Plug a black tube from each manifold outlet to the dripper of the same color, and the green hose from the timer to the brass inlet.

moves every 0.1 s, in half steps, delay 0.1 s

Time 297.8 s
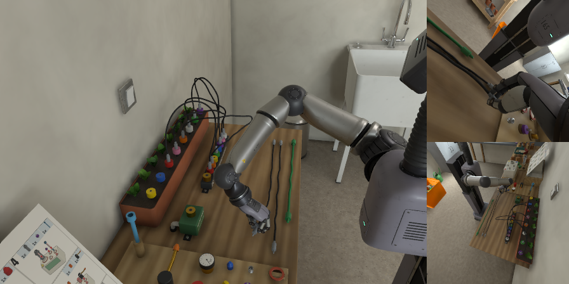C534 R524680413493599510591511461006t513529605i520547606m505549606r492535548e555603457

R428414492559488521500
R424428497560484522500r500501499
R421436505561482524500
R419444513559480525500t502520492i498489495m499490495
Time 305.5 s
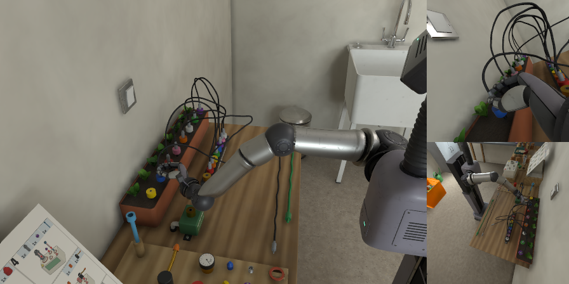C534 R451666462405511529528489595005t515531604i520549606m504549606r492536547e542618428

R491484531488504472500t498496500i500504499m501504499r500498506
R490474527477508446500t498493500i500508499m501508500r500499505
R491470517467510426500t498495500i501509500m501509501r500499505
R492466507463508419500t499498499i500505500m500504500
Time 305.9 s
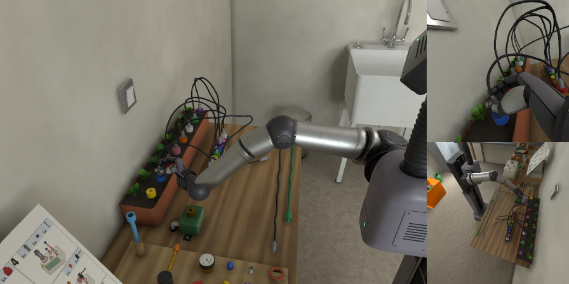C534 R450664466412536530529492595022t512520605i520555605m505555605r492534553e544612432

R493466500465506426500m500501500
R495470499470504434500t500502499
R495478499472504442500t500501500
R497486499481502457500
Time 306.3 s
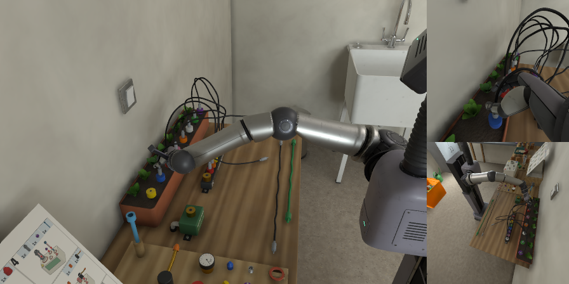C534 R449660466434572523532498595022t512522604i520556605m505556605r492534555e544613436

R501494497487500475500
R503496498t500501500
hold
Ri500499500
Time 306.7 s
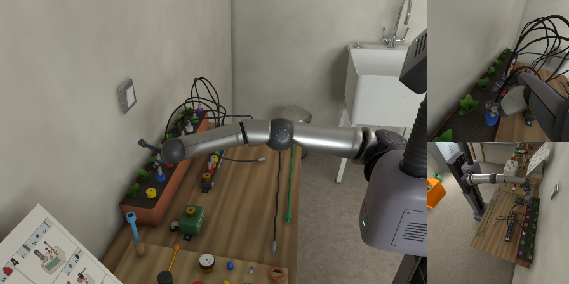C534 R450660466443580519531500595021t512522604i520556605m505556605r492534555e543618434

hold
R501498495t500504500i500496500m500496500
R508500481502496499500
R512500474502494499500t500504500i500496500m500496500
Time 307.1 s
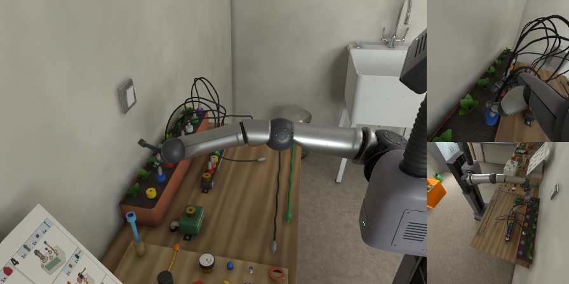C534 R450660465443580519531500595016t512525604i520553605m505553605r492534555e543617434

R513500478t500503500i500496500m500496500
R509498488500496500500t500503500i500496500m500496500
Rt500503500i500496500m500495500
Rt500503500i500496500m500495500
